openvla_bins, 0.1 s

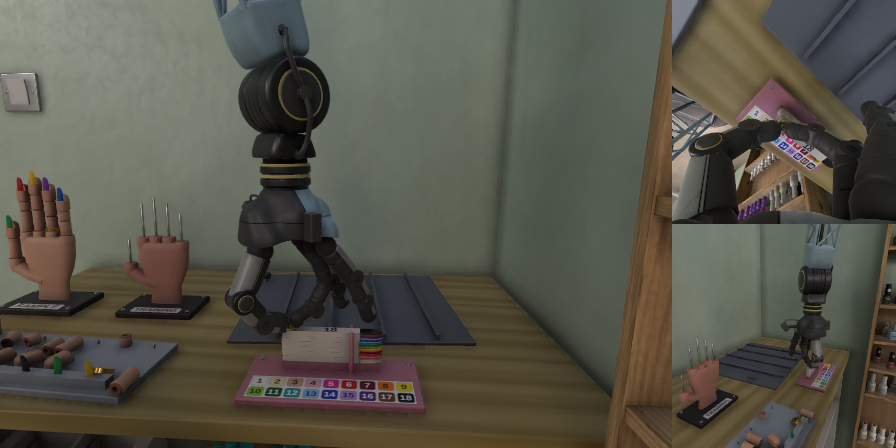R -59 128 513, 0 98 19, 80 -11 59, 4, tips 0 -16 158, 30 106 170, 0 11 160, -30 105 171. Base. Camera 284, 0 -98 -18

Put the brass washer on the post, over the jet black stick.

128 128 128 128 128 128 6 128 127 128 128 128 128 128 129 128 128 128 128 128 128 128
